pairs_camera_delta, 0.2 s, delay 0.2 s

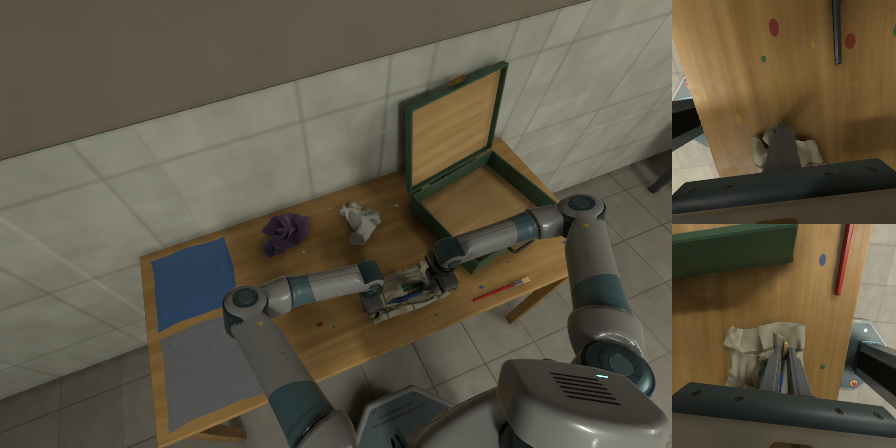R 331 216 1204, 6 53 84, 29 80 -52, 11. L 100 280 1188, 4 54 84, -36 -78 51, 0. Base. Camera 1168, -4 -54 -84

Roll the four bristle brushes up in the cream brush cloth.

R: position x=+21 y=-16 z=-12 rotation rx=+1.2 ry=+3.7 rz=-2.4 grip=-3 | L: position x=+0 y=+0 z=+0 | base forward=+0 left=+0 turn_left=+0.0
